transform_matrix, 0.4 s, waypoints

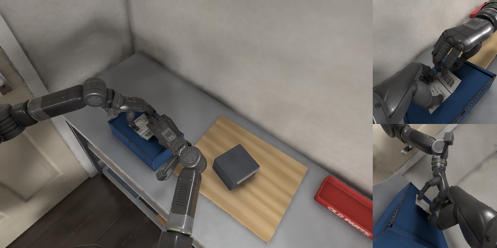R 635 70 115, 25 63 -74, 0 76 65, 21, tips 15 28 124, 21 63 125, 4 63 125, -13 64 122, -28 65 110. L 633 125 101, -1 -25 -97, -93 35 -8, 42, tips 15 -19 124, 21 -75 125, 4 -77 125, -12 -76 122, -28 -77 110. Base. Camera 312 -314 856, 46 35 -81, 65 -76 4
right matrix: -0.967 0.003 0.254 0.635 0.167 0.760 0.628 0.070 -0.191 0.650 -0.736 0.115; gripper: 0.021; thumb: 0.015 0.028 0.124; index: 0.021 0.063 0.125; middle: 0.004 0.063 0.125; ring: -0.013 0.064 0.122; little: -0.028 0.065 0.110
left matrix: -0.356 -0.934 -0.010 0.633 -0.904 0.348 -0.250 0.125 0.237 -0.080 -0.968 0.101; gripper: 0.042; thumb: 0.015 -0.019 0.124; index: 0.021 -0.075 0.125; middle: 0.004 -0.077 0.125; ring: -0.012 -0.076 0.122; little: -0.028 -0.077 0.110
base: 0.000 0.000 0.000

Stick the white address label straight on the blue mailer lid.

right matrix: -0.968 0.004 0.252 0.635 0.167 0.760 0.628 0.054 -0.189 0.649 -0.736 0.116; gripper: 0.018; thumb: 0.015 0.030 0.124
left matrix: -0.354 -0.935 -0.021 0.632 -0.904 0.347 -0.250 0.125 0.241 -0.070 -0.968 0.097; thumb: 0.015 -0.018 0.125; middle: 0.003 -0.076 0.125; ring: -0.013 -0.077 0.123
